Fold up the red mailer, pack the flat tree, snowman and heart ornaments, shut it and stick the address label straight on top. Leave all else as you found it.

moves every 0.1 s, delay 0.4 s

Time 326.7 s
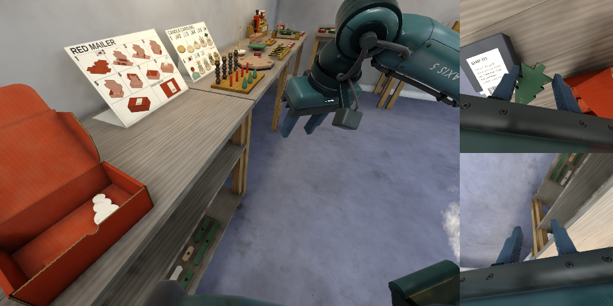C540 R535559339492594533403500476045e608534305 L366562284489598518585500553054e366535205

L500500500
hold
hold
B500499503
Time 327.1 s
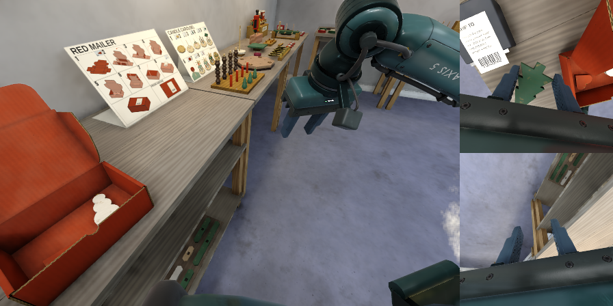C540 R535559339492594533403500476045e608534305 L378561276491598515586500550054e367538202

B499497511
B498495522
B497492534
B497489545
B496486555
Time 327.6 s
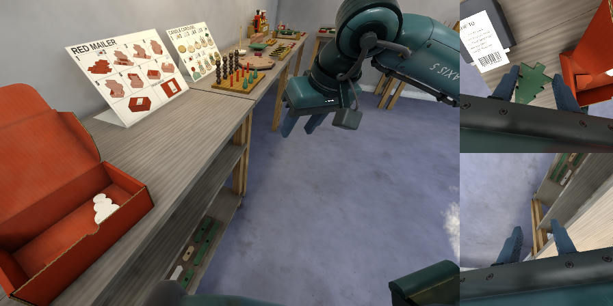C540 R535559339492594533403500476045e608534305 L378561276491598515586500550054e367538202

B496484563
B495483569
B495482573
B495481574
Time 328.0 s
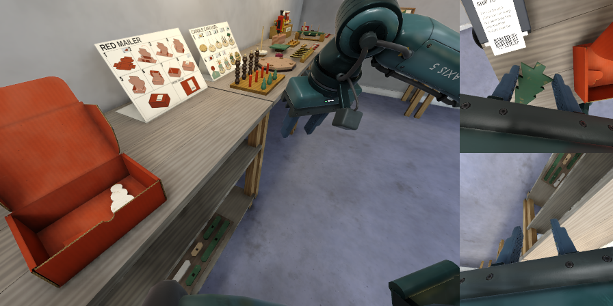C540 R535559339492594533403500476045e609534303 L378561276491598515586500550054e366538205

B495481575
B495482574
B496482571
B496483567
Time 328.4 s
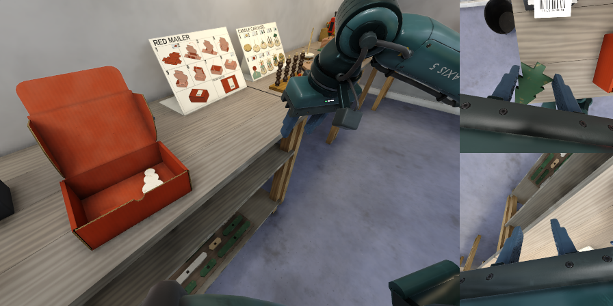C540 R535559339492594533403500476045e609534302 L378561276491598515586500550054e366538206

B496485560
B496488551
B497490541
B498493530
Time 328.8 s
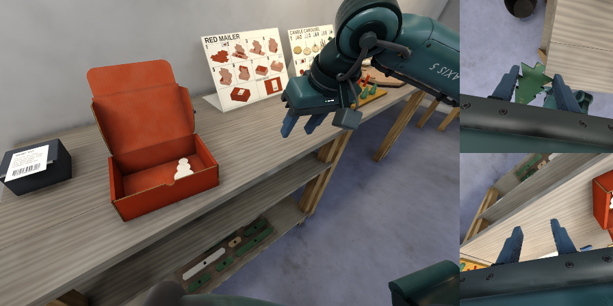C540 R535559339492594533403500476045e609534303 L378561276491598515586500550054e366538205

B499496518
B499498507
hold
hold
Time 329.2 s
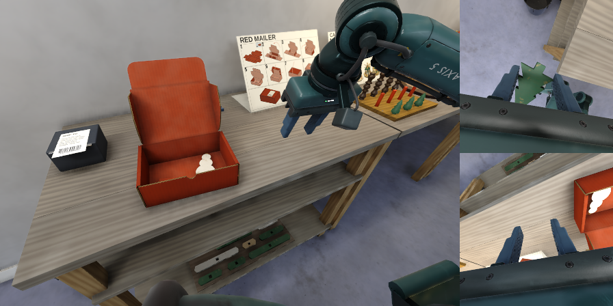C540 R535559339492594533403500476045e608534304 L378561276491598515586500550054e366538203

hold
hold
hold
L521503518501498501500
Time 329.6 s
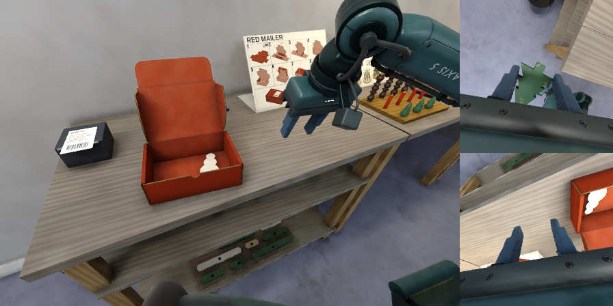C540 R535559339492594533403500476045e608534305 L378561276491598515586500550054e367538202

L542506536501496501500
L550507543501496501500
L550508543502496500500e504464551
L549508542502496500500e510464554
L549507542502496501500
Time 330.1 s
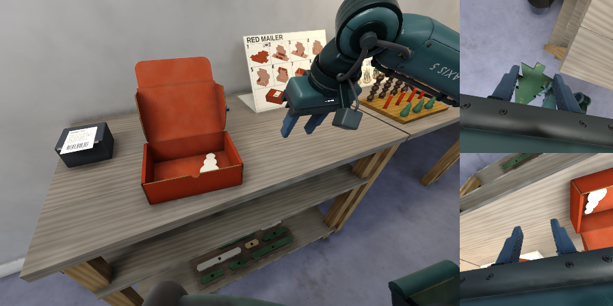C540 R535559339492594533403500476045e608534306 L381561280490598516586500552054e367536205

L550507543502496501500
L550507543503496500500
L550507543503496500500
L550507543502496501500e539486556
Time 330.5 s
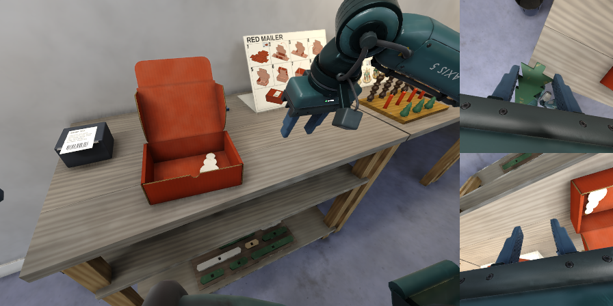C540 R535559339492594533403500476045e608534305 L403565298487598516582501557054e368519227

L550507543502496501500e543489552
L550507543502496501500e547495549
L550507543502496501500e549500545
L550508542502495501500e552505541
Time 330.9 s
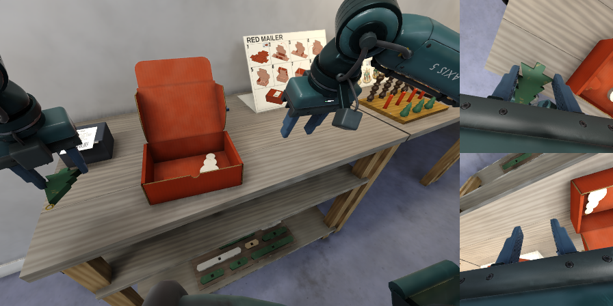C540 R535559339492594533403500476045e608534305 L424568317485597518578501562054e380511254

L548510542503495501500e555509536
L546513541503496501500
L534521532502497500500
L521530522
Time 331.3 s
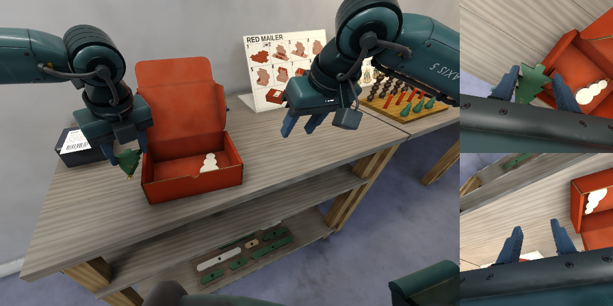C540 R535559339492594533403500476045e608534305 L446571336481597518574501567054e401508276

L508535514
L502537508
L499534504
L498529502
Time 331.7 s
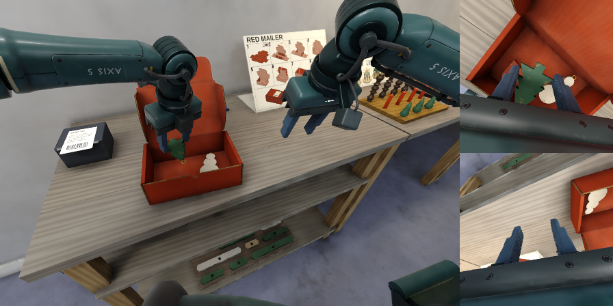C540 R535559339492594533403500476045e608534305 L465578352479596519569501572054e423514290

L499521502
L500513501500500500510
L500505500500500500509
hold
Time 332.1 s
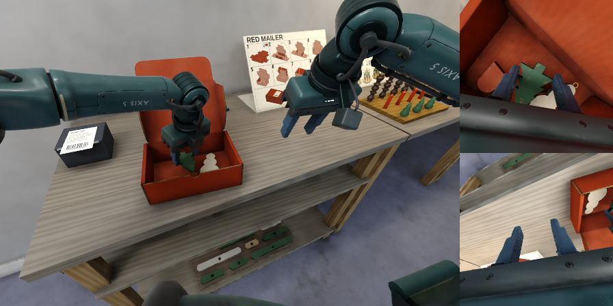C540 R535559339492594533403500476045e608534305 L467594356479596520569500572054e427523293

hold
hold
hold
L502480497
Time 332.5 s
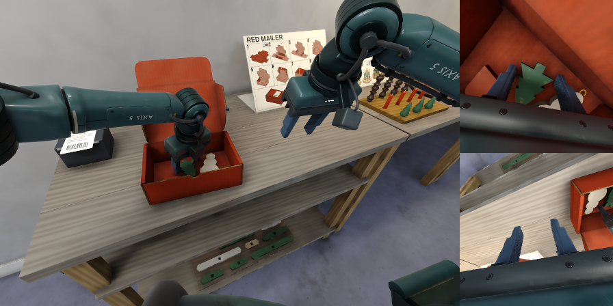C540 R535559339492594533403500476045e608534305 L467600356479596520569500572063e427527294

R497499503500500500489 L505459494
R483493515501499500500 L504450493
R467488529503499501500 L500452492500498500523
R459486536503499501500 L491449489503487496500e487469486
R458485537503499501500 L483445485505476491500e476468480
R459485536504499501500 L476444482506470488500e470471476
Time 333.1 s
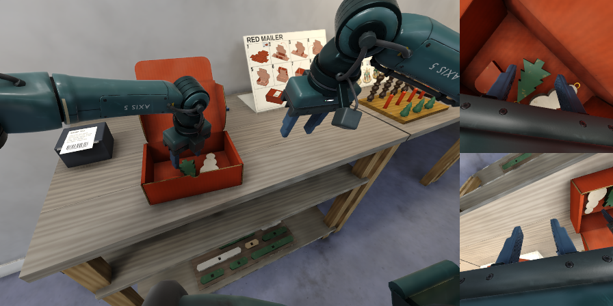C540 R534559340492594533403500476045e607534306 L468591355479596520569500572063e427522293

R460486536504499501500 L472446481506468488500e468474473
R459486537504499501500 L471446480506467488500e470475470
R460488536504498501500 L471446480506467488500
R469499531 L471446480507467488500
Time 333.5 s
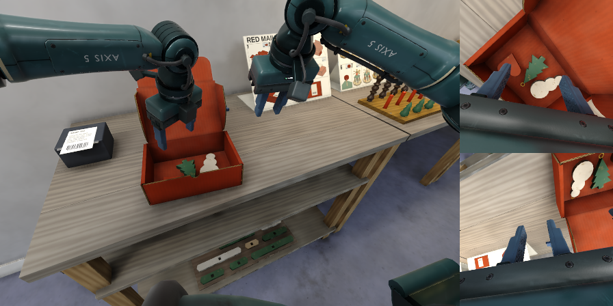C540 R518554354490593536403500474034e591531318 L465568350482596521554492584083e421509287

R479512526 L472449481506469489500
R489521520502500500500 L483470488503481493500
R495524515501500500484 L495491497
R499516508
